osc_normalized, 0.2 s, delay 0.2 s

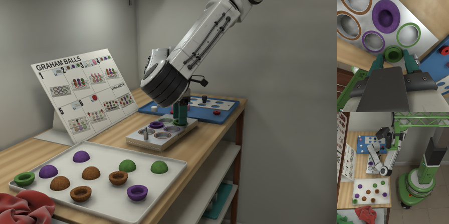R 548 -66 48, 0 1 -100, 64 -77 -1, 58. Base. Camera 128 958 448, 39 -86 -32, -91 -41 -1

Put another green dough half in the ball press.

[0.101, 0.243, 0.084, 0.000, 0.000, 0.000, -0.23, 0.000, 0.000, 0.000]
